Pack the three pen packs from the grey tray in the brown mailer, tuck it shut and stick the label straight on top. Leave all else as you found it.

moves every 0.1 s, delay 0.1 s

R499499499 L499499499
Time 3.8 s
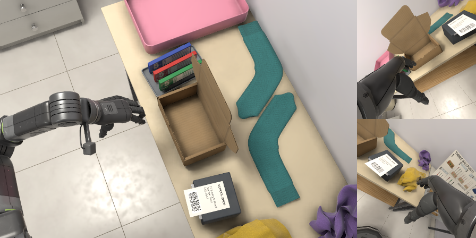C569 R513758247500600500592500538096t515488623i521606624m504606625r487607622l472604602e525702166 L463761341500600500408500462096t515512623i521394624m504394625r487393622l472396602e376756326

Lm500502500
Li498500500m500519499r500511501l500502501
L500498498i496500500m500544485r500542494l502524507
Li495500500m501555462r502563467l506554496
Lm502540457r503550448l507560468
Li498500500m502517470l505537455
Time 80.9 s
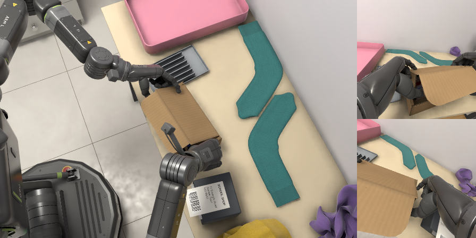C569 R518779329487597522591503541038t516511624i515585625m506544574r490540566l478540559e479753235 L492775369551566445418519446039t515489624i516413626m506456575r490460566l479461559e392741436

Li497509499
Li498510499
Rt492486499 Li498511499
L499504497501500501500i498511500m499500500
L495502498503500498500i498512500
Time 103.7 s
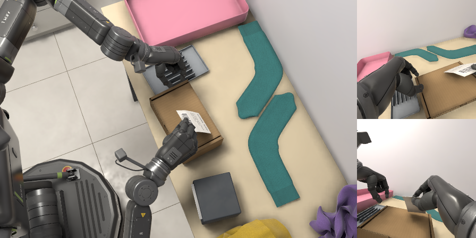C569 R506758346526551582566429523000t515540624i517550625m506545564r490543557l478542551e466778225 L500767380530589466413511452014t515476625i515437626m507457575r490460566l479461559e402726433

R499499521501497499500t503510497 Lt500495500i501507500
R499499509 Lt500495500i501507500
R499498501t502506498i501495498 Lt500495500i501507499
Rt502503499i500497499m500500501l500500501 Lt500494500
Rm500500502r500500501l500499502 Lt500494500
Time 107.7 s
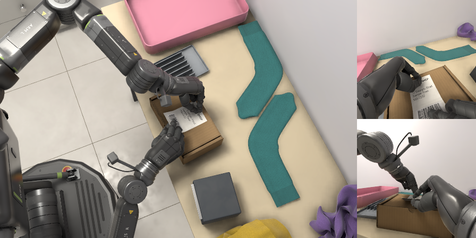C569 R497776349525544586568429516000t515535624i516553626m506545566r490542559l479541554e450797231 L517779362530589466413511452000t516461623i520452625m507456564r490458557l478459552e424731421

Rt501494500m500500502l500499504 Li500505497m500499499l500500499
Rm500500502l501499503 Li500504497
Rm500500502r500500502l500500502 Lt499491496
Lt499492497i500504497
Rt501499501m500500502l500500501 Lt499493497
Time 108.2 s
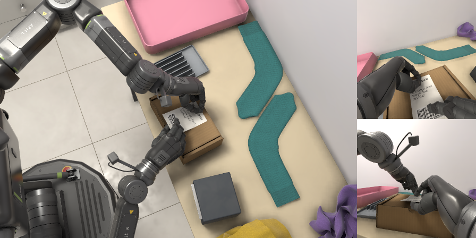C569 R498776349525544586568429516009t514528624i515561625m507544572r490542564l478539559e450797231 L517779362530589466413511452000t516460622i520450625m507455563r490457556l478459551e424731421

Rt501500501r500499501 Li500505498
Lt499495498
Rt502501500m500500501r500499501 Lt498499500i499501500m500500498r499499499l500499499
Rr500499501 Lt499495498i500505498m500500499l501500500
Rt501501500
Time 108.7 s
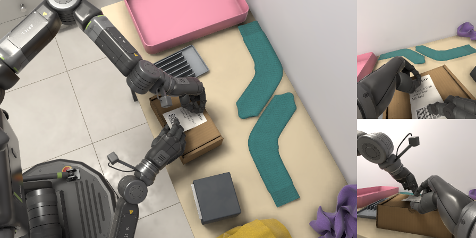C569 R498776349525544587568429516009t515529625i515561625m507544574r490541565l478539560e450797231 L517779362530589466413511452000t516459621i520449625m507455562r490457556l478458550e424731421

Lm500500501
R495499496t501501500
R488498489t501498500i500502500 Lt499496498
R486494481t501490500i500508500 L495503498
R490489475t502482500i500513500 L488504495t498496498
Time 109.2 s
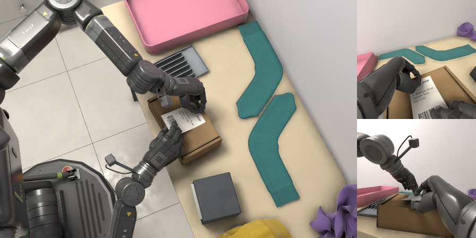C569 R495776346525544586568429516008t514530624i515562625m507544574r490540566l478539560e449798229 L517779361530589465413511452000t517459621i521449625m507455563r489456555l478458550e424731421

R501483470t502475499i499517500 L484504493i500504498
R515480466t501480499i500516500e512474466 L482503491e497499502
R525476463t499493500i500510500e515466464 L481503490t498496499i499507497
R528474463t499502500e513464465 L481503490t499496500i499509497
R527474464e509465467 L480504490t499495500i499510497
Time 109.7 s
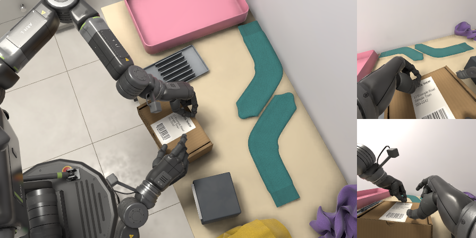C569 R499768332525544586568429516044t516505624i515583625m507544574r490540566l478539560e451789214 L510780358530589466413511452000t516457620i521448625m507455563r489456555l478458550e423731422

R526476465e507465469 L480504490t500495500
R523478469 L480505490t500495500i499512496
R518483476 L481505490t500495499
R510490485 L481506490t500495499i499514495
R503495494 L481506490
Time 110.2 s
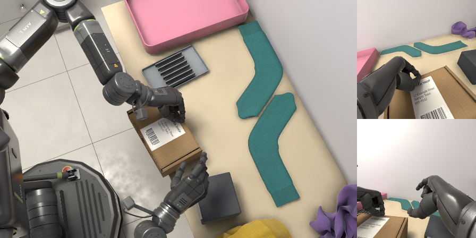C569 R513757315525544587568429516040t515509624i515584625m507544574r490540566l478539560e454772200 L501779353531589466413512452000t516453621i520446627m507455563r489456555l478458550e421731423

L484506492
Li498515494
L497501500t500496499
L502495503
L512493508t502493499i502516495e500492500
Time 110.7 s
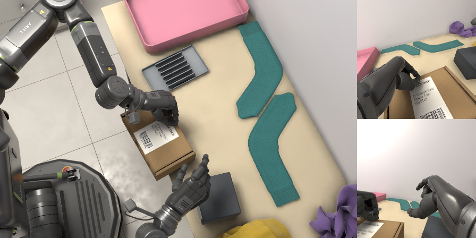C569 R513756314525544587568429516040t515509624i515584625m507544574r490540566l478539560e454771199 L497779351531589466413512452000t514454622i517446626m507455563r489456555l478458550e421731423

L524492515
L533494518
L536497520t503492497
L532499518
L523501514e505499496
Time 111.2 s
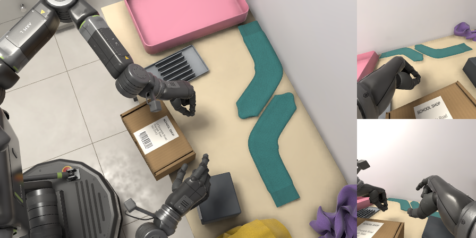C569 R513756314525544587568429516040t515509624i515584625m507544574r490540566l478539560e454771199 L512777359529589466413510452000t513455623i518447626m507455563r489456555l478458550e423730422

R499499500 L513505508
L505508503t502497499i500510497m500500499r500500499l500499500
L500509501t502500500i500506498m500500501r500501501l500500501
Lm500501503r500501503l501501502
Lt502500499m500501504r500501504l501501503
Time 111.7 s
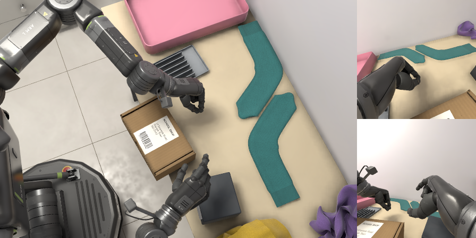C569 R513756314525544586568429516040t515509624i515584625m507544574r490540566l478539560e454771199 L517780362529589466413510452000t513457623i517447626m507455563r490457556l478458551e424731421

Li501505498m500501503r500501503l501501503
Lm500500502
Lm500500502
Li501504499
Lr500500501
Lt501499500
R499499501
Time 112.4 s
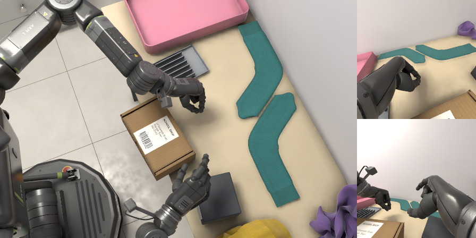C569 R513756314525544587568429516040t515509624i515584625m507544574r490540566l478539560e454771199 L517780362529589466413511452000t514458622i518447626m507456568r490458560l479460554e424731421

L499499501
R499500501
hold
hold
L499497500
L499489500t501504500i500499500m500500501l501500501
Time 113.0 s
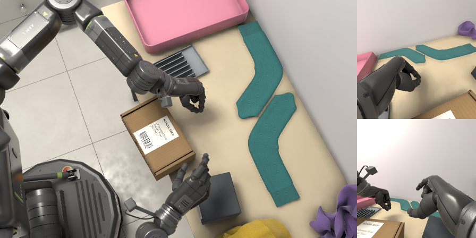C569 R513756315525544587568429516040t515509624i515584625m507544574r490540566l478539560e454771199 L517780362529589466413510452000t514458623i518448626m507456568r490458561l479460554e424731421

L497479502t501518502i499485502m500501503r500501503l501501502
L492473507t501531501i498470501m500500505r500502503l500501504
L486472512t500529500i498469499m500500505r500502503l500501504
L477473519i499481498r500501503l500500502e475485515
L470475525t500507500l500500501
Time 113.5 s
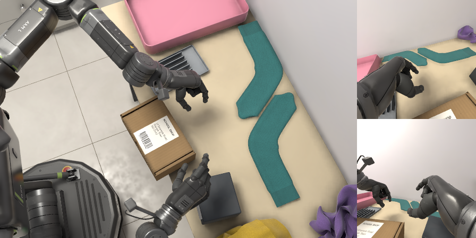C569 R513756315525544587568429516040t515509624i515584625m507544574r490540566l478539560e454771199 L514771365530589466413511452031t515485624i516421627m507456573r490460564l479461558e420727424

L467475528
L467476527i499500500
R499499500 L468476526i499501500
L469478525
L475482520t500499500
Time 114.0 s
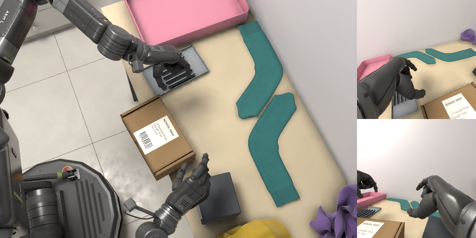C569 R513756315525544587568429516040t515509624i515584625m507544574r490540566l478539560e454771199 L500760377530589466413511452042t515492624i515414626m507456574r490460566l478461559e401723433

L482486514
L491492507
hold
hold
hold
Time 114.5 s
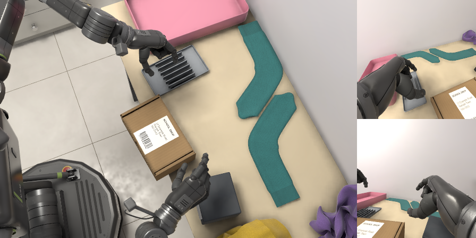C569 R513756315525544586568429516040t515509624i515584625m507544574r490540566l478539560e454771199 L491753384530589466413511452041t515491624i515415626m507456574r490460566l478461559e391723436

hold
L499503492t500495500i500503499
L499507484
L499510478i500504500
L499510477500499500500t500496500i500505500e515495495
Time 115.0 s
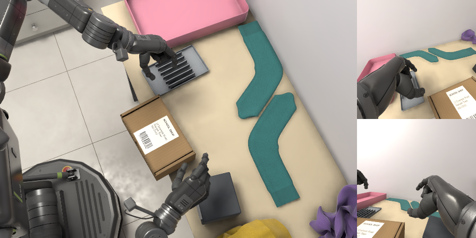C569 R513756315525544586568429516040t515509624i515584625m507544574r490540566l478539560e454771199 L491755381529589466413511452035t515487624i515418625m507456574r490460566l478461559e393723436

L499510477i500505500e515495495
L499509477t500497500i500505500
L499510476t500497500i500505500
L499510477500499500500t500496500i500505500
L499510477t500496500i500505500
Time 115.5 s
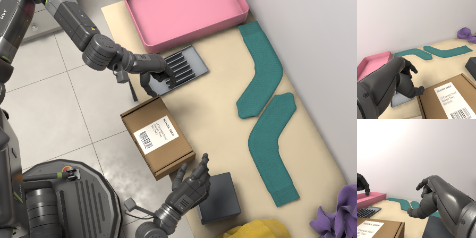C569 R513756315525544586568429516040t515509624i515584625m507544574r490540566l478539560e454771199 L491761369530589466413510451027t515483624i515426625m507456574r490460566l478461559e401722433

L499510477t500496500i500504500
L498510476500499500500t500496500i500504500
L499510477t500496500i500504500
L500511479t500496500i500505500
L500512481t500496500i500505500e519500488
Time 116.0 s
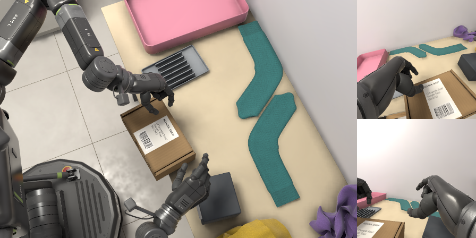C569 R513756315525544586568429516040t515509624i515584625m507544574r490540566l478539560e454771199 L491767357530589467414510450018t515477624i515432625m507456574r490460566l478461559e412724429

L501511484t500496500i500505500e516501490
L502510488t500496500i500505500
L502511491t500496500i500505500
L502512492t500496500i501505500
L503511493t500496500i501505500
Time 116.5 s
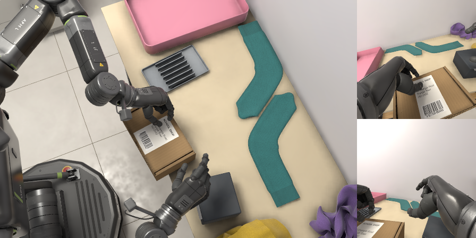C569 R513756315525544586568429516040t515509624i515584625m507544574r490540566l478539560e454771199 L492773350530589467414510450008t515471624i515440626m507456574r490460566l478461559e419726424

L502511494t500496500i501505500
L501510497t500496500i500505500
L500510499t500495500i500505500
L500508500t500495500i501505500
L500508500t500496500
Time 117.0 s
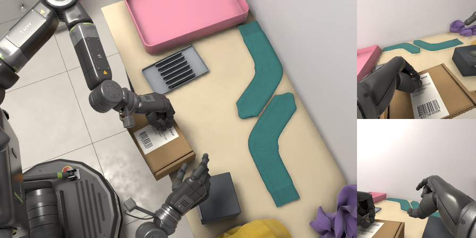C569 R513756315525544587568429516040t515509624i515584625m507544574r490540566l478539560e454771199 L493778348530589467414511450000t516464624i516447626m507456574r490460566l478461559e422729422

L507508503t499495500i500502499
L515508506501501501500t499496500e502500499
L520508508t498495500e503500498
L520508509501501501500t497497499i500500501e502501499
L520508509500501500500e502503499
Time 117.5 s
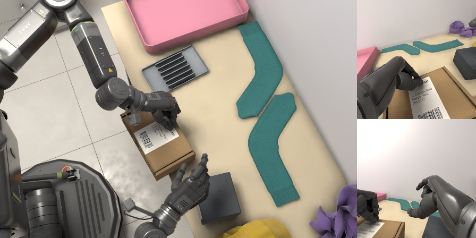C569 R512756315525544587568429516040t515509624i515584625m507544574r490540566l478539560e454771199 L497778349530589466413511451000t519463626i517451625m507456574r490460566l478461559e423729422

L521508510501501500500t496491497i501504499r500499500
L520509509501502500500t497486495i502512496m500500497r500500497l501500497
L519508507
L518505506500502500500m500500497r500500497l501499497
L517502505500502500500t497496498i502510496m500500497r500500497l501499498
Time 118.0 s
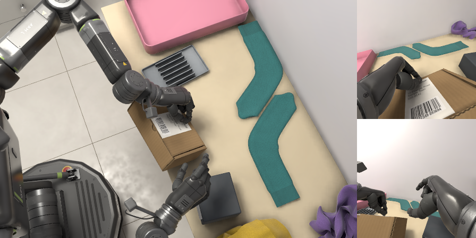C569 R513757315525544586568429516040t515509624i515584625m507544574r490540566l478539560e454771199 L508780354529589466412511454000t519456623i516447626m507456572r490460563l479461557e424729421

L517499506t497499499i501505498m500500497r500500497l501499498
L517498507500501499500i501504499m500500497r500499497l500500498
L517498507500502500500t497498499m500500498r500499499l500500499e506497495
L516499506500502500500r500498500e506496495
L510498504i500504499r500499500
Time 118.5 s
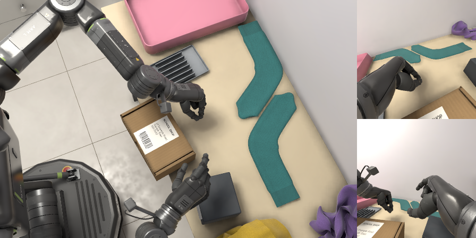C569 R513756315525544586568429516040t515509624i515584625m507544574r490540566l478539560e454771199 L518781357527589465410510457000t518460624i517449626m507456567r490459560l479460554e426730420

Lm500500501l500500501
hold
hold
hold
R489502505497497500500 L498490503r500500501
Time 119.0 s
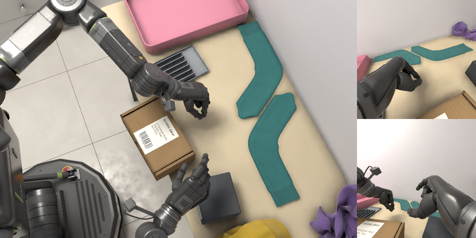C569 R513756315525544587568429516040t515509624i515584625m507544574r490540566l478539560e454771199 L520781358527589464410510457000t517460624i517449625m507456568r490459560l478460555e427729419

R477504512494494500500 L497480507
R465505518490491501500 L493474514
R457508522487489501500 L488475521
R453509524486487501500 L484479530
R453510524486487501500 L482483535t498497498i500502499e470493519
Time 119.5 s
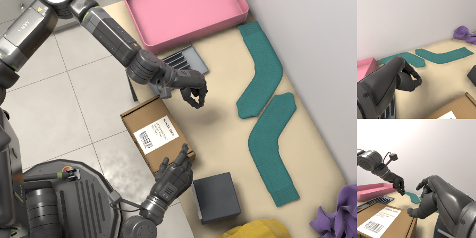C569 R500759321515554583566432533040t515509624i515584625m507544574r490540566l478539560e458764198 L517772363527589465410511457000t517461624i517449625m507456568r490459561l478460555e422725422

R453510525486487501500 L484488532500501500500e472493516
R454510524486487501500 L488491523e480498511
R459511521488489501500 L493495511t498497499i500501500e489500506
R466514518491491501500 L497498503
R477517514494494501500e510502518
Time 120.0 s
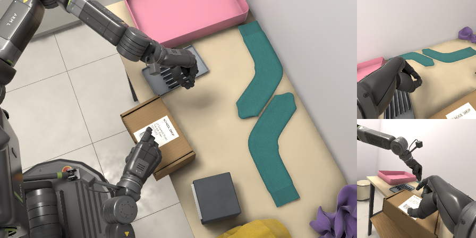C569 R475767334496574567556446563040t515509624i515584625m507544574r490540566l478539560e468753206 L510766377527589464410510458000t517462624i517450625m507456568r490459561l478460555e410724429

R486521511e505509514 Lt499497499
R492524509499499500500 L499499499
R495523508
R499519508
R504513507
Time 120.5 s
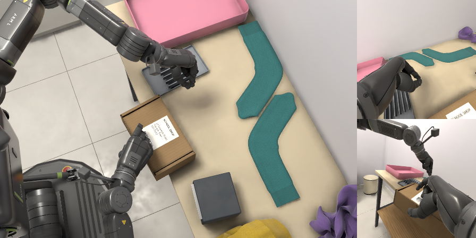C569 R469779339493576564554449567040t515509624i515584625m507544574r490540566l478539560e470758213 L510767377527589464410510458000t517461623i517449625m507456568r490459561l478460555e410723429

R508506507
R511502506 Lt499497499
R514499507
R517499508
R519498509
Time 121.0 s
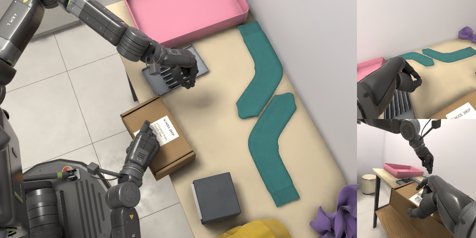C569 R473781343493576564554449567041t516509624i515584625m507544574r490540566l478539560e471760217 L510767377527589464410510458000t517461623i517449625m507456568r490459561l478460555e410723429

R521498508
R520499509
R520499509t499501501
R520499508
R521498508t499502501
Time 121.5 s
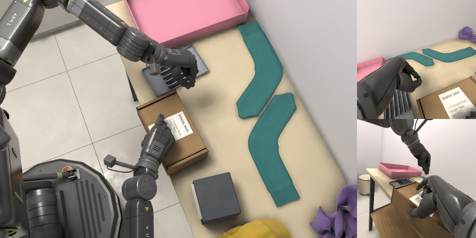C569 R484781348492576564554449567041t516508624i515584625m507544574r490540566l478539560e475757222 L510767377527589464410510458000t517461623i517449625m507456568r490459561l478460555e410723429

R520499508t499502500
R521499509
R519499508
R517498507
R510498504
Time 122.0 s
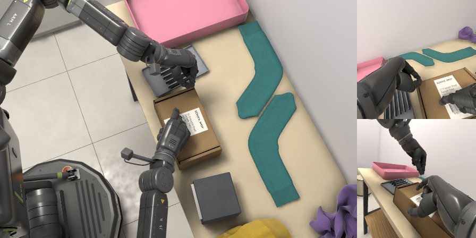C569 R496781353492576564554449567039t515510625i515584625m507544574r490540566l478539560e478752227 L510767377527589464410510458000t517461623i517449625m507456568r490459561l478460555e410723429

hold
hold
Rt499500499
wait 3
Rt501500500
R499499498
hold
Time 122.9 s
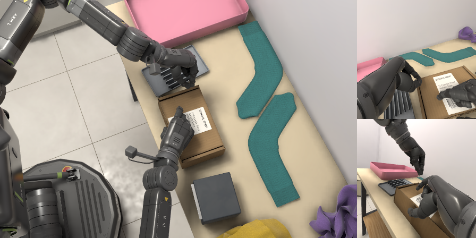C569 R497781354493576564554449567039t515510624i515584625m507544574r490540566l478539560e478750229 L510767377527589464410510458000t517461623i517449625m507456568r490459561l478460555e410723429

hold
hold
R498499493500502500500e499500495 L504501489500501500500
R497499486500504500500e495506488 L509504480500502500500
R499499482501508500500 L513507473500503500500t499496499i501503499
R502499482501512500500 L513507471500504500500
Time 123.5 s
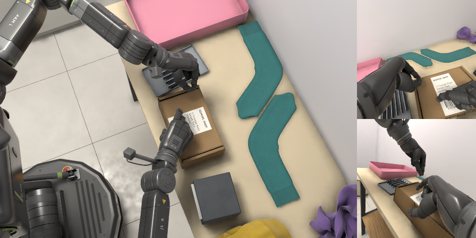C569 R497781351494576564555449566039t515510624i515584625m507544574r490540566l478539560e477751226 L512768373527589464409510459000t517461623i517449625m507456568r490459561l478460555e413723428

R504500482501515500500 L513508470500504500500
R505498481502516500500 L513508471500504499500t499496499
R505499481502517499500 L511510476t499496499i500501499
R504499482501516499500 L507512482500502500500e514503489
R504499486501513500500 L504515489
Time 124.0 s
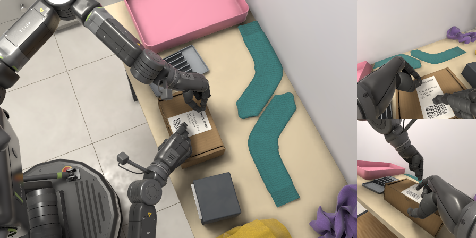C569 R500781342511575565570447548039t515510624i515584625m507544574r490540566l478539560e471765220 L519772359524589462407510465000t517462624i517450625m507456568r490459561l478460555e424726421

R504498490501509500500 L502515493
R505499494501506500500 L500514496t499496499
R506499496 L499510498
R505499498 L499506499
L498506499t499493497i501504498
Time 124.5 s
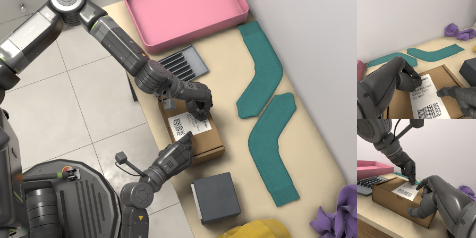C569 R503781337521574564576447536039t515510624i515584625m507544574r490540566l478539560e468770219 L521779356524589462407510466000t517461624i517451625m507456568r490459561l478460555e427729418

L493506497t499491496i502507497m500500498r500499498l500499498
R500500500 L486506495t499491496i502507497m500500497r500500497
L482505493t498497498i500503498m500500497r500499497l501499498
L479504493t497501500i499499500m500499498l500500499
L479504493t497501500m500499500r499500500e495500504
